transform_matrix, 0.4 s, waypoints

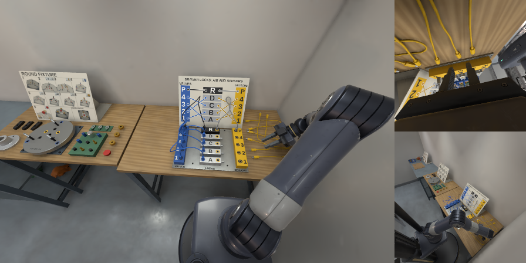R 437 -176 74, -8 69 -72, -99 -12 0, 30. Base. Camera 17 157 663, 63 4 -78, 6 -100 0
matrix: 0.087 -0.993 -0.077 0.437 -0.719 -0.116 0.685 -0.176 -0.689 -0.004 -0.724 0.074; gripper: 0.030
base: 0.000 0.000 0.000

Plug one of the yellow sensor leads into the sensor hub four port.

matrix: 0.092 -0.992 -0.083 0.436 -0.717 -0.124 0.686 -0.168 -0.691 -0.003 -0.723 0.065; gripper: 0.026
